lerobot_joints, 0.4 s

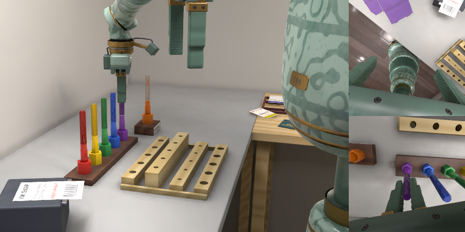R joints 76 -1 110 80 81 80 -98, 383 -526 935, 0 -1 -100, 17 99 -1, 13. L joints 84 23 -82 115 126 -120 133, 350 49 1139, 0 0 -100, 0 -100 0, 110. Torso joints 474. Base. Camera 506 709 1238, -20 -94 -28, -98 21 2
{"right_j1.pos": 76.0, "right_j2.pos": -0.9, "right_j3.pos": 110.2, "right_j4.pos": 80.1, "right_j5.pos": 80.8, "right_j6.pos": 79.8, "right_j7.pos": -97.9, "right_grip.pos": 12, "left_j1.pos": 83.5, "left_j2.pos": 22.8, "left_j3.pos": -82.4, "left_j4.pos": 115.5, "left_j5.pos": 125.5, "left_j6.pos": -120.1, "left_j7.pos": 132.8, "left_grip.pos": 100, "t1.pos": 474.3, "forward.pos": 0.0, "left.pos": 0.0, "turn_left.pos": 0.0}

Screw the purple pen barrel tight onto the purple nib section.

{"right_j1.pos": 73.8, "right_j2.pos": -1.0, "right_j3.pos": 107.9, "right_j4.pos": 79.0, "right_j5.pos": 81.8, "right_j6.pos": 82.2, "right_j7.pos": -46.8, "right_grip.pos": 8, "left_j1.pos": 83.5, "left_j2.pos": 22.7, "left_j3.pos": -82.4, "left_j4.pos": 115.3, "left_j5.pos": 125.5, "left_j6.pos": -120.1, "left_j7.pos": 132.8, "left_grip.pos": 100, "t1.pos": 474.4, "forward.pos": -0.1, "left.pos": 0.0, "turn_left.pos": 0.0}
